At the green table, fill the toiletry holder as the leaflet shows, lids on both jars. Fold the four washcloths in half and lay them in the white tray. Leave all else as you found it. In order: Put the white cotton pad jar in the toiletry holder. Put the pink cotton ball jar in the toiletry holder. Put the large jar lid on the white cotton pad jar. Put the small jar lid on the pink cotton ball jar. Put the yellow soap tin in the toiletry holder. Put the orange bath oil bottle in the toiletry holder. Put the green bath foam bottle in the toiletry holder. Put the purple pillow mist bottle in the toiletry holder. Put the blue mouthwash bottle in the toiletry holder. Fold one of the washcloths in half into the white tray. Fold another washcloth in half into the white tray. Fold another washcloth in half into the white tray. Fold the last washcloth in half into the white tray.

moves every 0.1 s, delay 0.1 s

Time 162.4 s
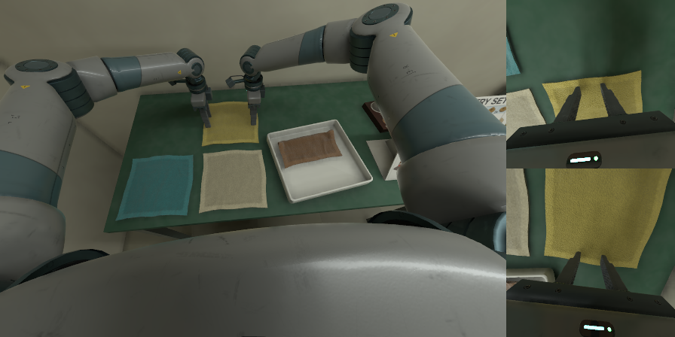C563 R501656392500600500493500600049e567552351 L450656389500600500493500600049e397563327 E493563

R501507499 L500507499
R500506499 L501506499
R500506499 L501506499
hold
hold
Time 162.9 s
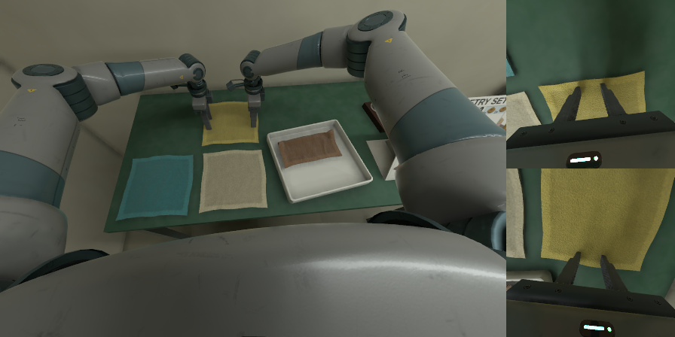C563 R501659392500600500493500600049e567554352 L450659389500600500493500600049e398565327 E493563

hold
R500501499500501500493 L500502499500500500494
hold
hold
hold
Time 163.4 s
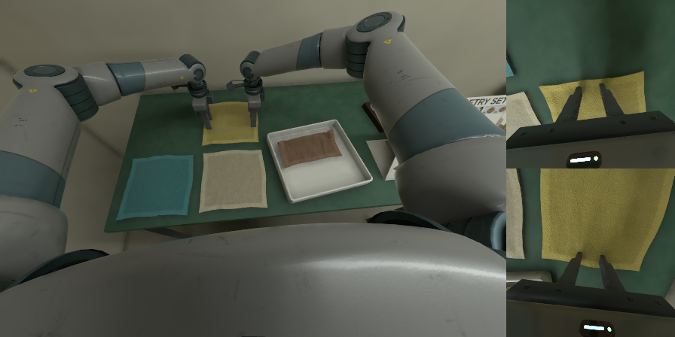C563 R501659392500600500493500600043e566554352 L450659389500600500493500600044e398565327 E493563

R500501499500500500492 L500501499500500500490
L500501499500500500490
R500501499500500500492 L500501499500500500493
hold
hold
